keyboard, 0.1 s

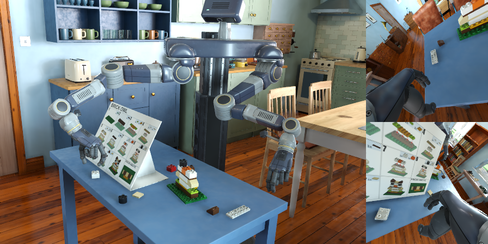R -340 526 1215, 0 100 0, 99 0 -10, 46, tips 15 16 125, 24 77 126, 6 77 125, -10 40 66, -22 39 59. L 369 584 1164, 1 100 0, 53 0 85, 47, tips 15 -16 124, 24 -77 125, 6 -77 125, -10 -40 66, -21 -39 60. Base. Camera 641, 1 28 96, 100 -3 0

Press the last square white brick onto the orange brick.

R> a1 f10 w18 q4 x1
